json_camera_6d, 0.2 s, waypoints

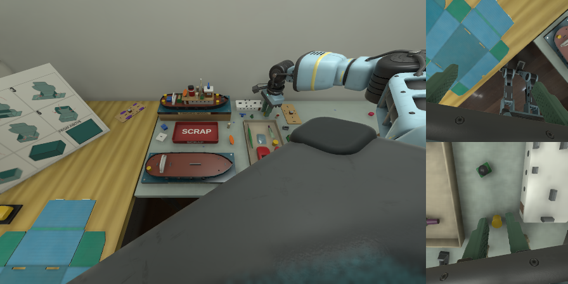R 266 -152 721, 0 58 81, -24 -79 56, 26. L -408 56 104, 0 58 81, 84 -44 31, 110. Base. Head -32 54. Camera 519, 0 -58 -81
{"right": {"position": [0.266, -0.152, 0.721], "rotation": [-0.971, 0.193, -0.140, -0.239, -0.791, 0.564], "gripper": 0.026}, "left": {"position": [-0.408, 0.056, 0.104], "rotation": [-0.535, -0.688, 0.490, 0.845, -0.436, 0.310], "gripper": 0.110}, "base": [0.000, 0.000, 0.000], "head": [-0.566, 0.950]}

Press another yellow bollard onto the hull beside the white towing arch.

{"right": {"position": [0.266, -0.152, 0.721], "rotation": [-0.971, 0.192, -0.142, -0.239, -0.786, 0.571], "gripper": 0.021}, "left": {"position": [-0.408, 0.056, 0.104], "rotation": [-0.535, -0.688, 0.490, 0.845, -0.436, 0.310], "gripper": 0.110}, "base": [0.000, 0.000, 0.000], "head": [-0.565, 0.950]}
